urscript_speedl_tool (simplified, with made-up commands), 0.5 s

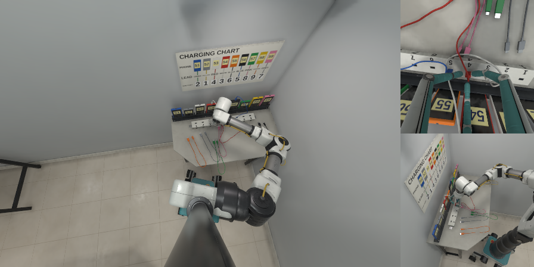R 125 1013 512, -1 98 21, -97 -6 24, 27, tips 0 -19 200, 17 10 199, -18 10 199. Base. Camera 1080, 0 93 36, 100 0 0

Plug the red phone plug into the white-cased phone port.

speedl(in_tool([-0.010, 0.004, -0.040, 0.00, 0.00, 0.00]), a=5)
rq_move(219)
set_thumb([0.000, 0.002, 0.000])
set_index([0.000, 0.000, 0.000])
set_middle([0.000, 0.000, 0.000])
set_base([0.000, 0.000, 0.000])
